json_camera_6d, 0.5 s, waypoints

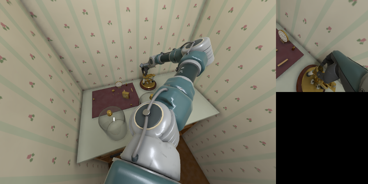R 59 -169 863, -1 64 77, -47 -68 56, 8, tips 15 31 124, 15 64 125, 7 45 63, -10 43 56, -22 42 51. Base. Head -73 49. Camera 698, 0 -66 -75
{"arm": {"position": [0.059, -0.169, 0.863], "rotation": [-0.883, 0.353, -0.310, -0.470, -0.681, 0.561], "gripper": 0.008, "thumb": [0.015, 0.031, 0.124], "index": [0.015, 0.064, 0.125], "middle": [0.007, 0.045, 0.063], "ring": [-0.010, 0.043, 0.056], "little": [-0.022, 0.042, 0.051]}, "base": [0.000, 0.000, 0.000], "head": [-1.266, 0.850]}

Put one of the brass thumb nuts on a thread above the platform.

{"arm": {"position": [0.059, -0.160, 0.873], "rotation": [-0.883, 0.359, -0.302, -0.468, -0.673, 0.572], "gripper": 0.000, "thumb": [0.016, 0.046, 0.119], "index": [0.017, 0.050, 0.120], "middle": [0.007, 0.044, 0.063], "ring": [-0.010, 0.044, 0.056], "little": [-0.021, 0.041, 0.051]}, "base": [0.000, 0.000, 0.000], "head": [-1.259, 0.849]}
